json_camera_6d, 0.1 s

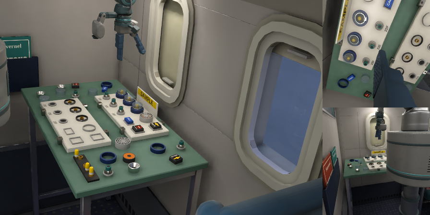R -166 -209 1613, -10 91 41, -84 15 -52, 90. Base. Camera 755, 9 -91 -41
{"arm": {"position": [-0.166, -0.209, 1.613], "rotation": [0.533, 0.396, -0.748, -0.840, 0.145, -0.522], "gripper": 0.090}, "base": [0.000, 0.000, 0.000]}

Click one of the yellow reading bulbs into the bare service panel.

{"arm": {"position": [-0.166, -0.209, 1.614], "rotation": [0.533, 0.395, -0.748, -0.840, 0.146, -0.522], "gripper": 0.090}, "base": [0.009, 0.018, -0.061]}
